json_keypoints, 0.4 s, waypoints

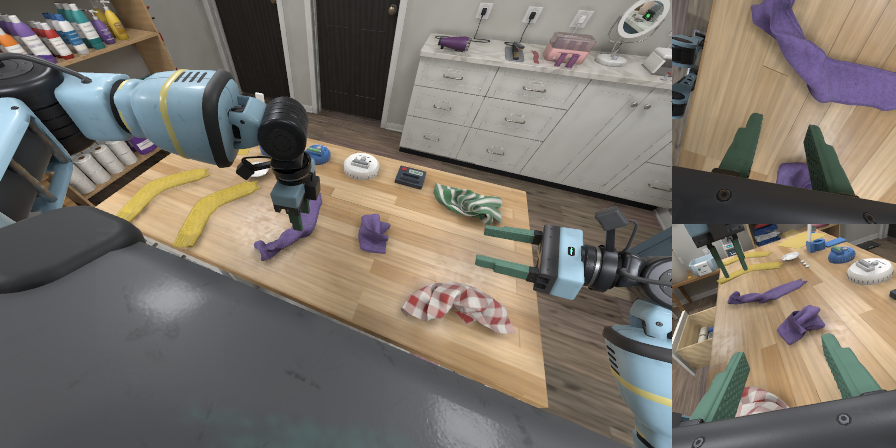R 464 -143 1017, 17 92 -34, 98 -18 -2, 68. L 420 224 984, 1 0 -100, 99 15 1, 40. Base. Head 22 52. Camera 139 28 1385, 57 23 -79, 37 -93 0
{"right": {"points": [443.9, -253.6, 1057.9, 420.3, -134.5, 1017.5, 507.2, -150.7, 1015.9]}, "left": {"points": [418.6, 224.0, 1103.7, 449.4, 228.6, 984.0, 390.1, 219.4, 983.4]}, "base": [0.0, 0.0, 0.000], "head": [0.384, 0.907]}

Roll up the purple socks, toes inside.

{"right": {"points": [443.9, -253.5, 1057.9, 420.3, -134.5, 1017.6, 507.1, -150.6, 1016.0]}, "left": {"points": [429.1, 185.7, 1096.4, 457.4, 198.8, 976.7, 403.0, 173.2, 976.1]}, "base": [0.0, -0.1, 0.000]}
